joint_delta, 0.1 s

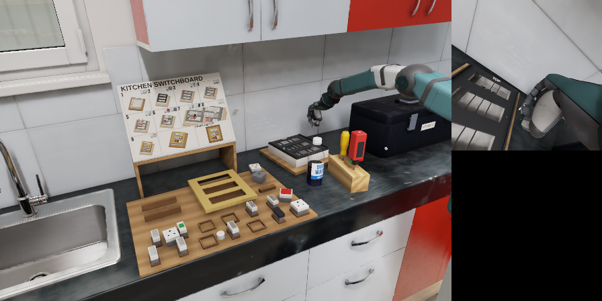R joints 96 67 45 27 4, -4 -798 148, 4 -8 -100, -16 -98 8, 0, tips 17 35 106, 19 55 108, 6 43 70. Torso joints 698. Base. Camera 871 258 652, -34 -84 -42, -92 40 -6

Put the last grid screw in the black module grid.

R520521462513505500t500502499i500498499m500500500 B500500500
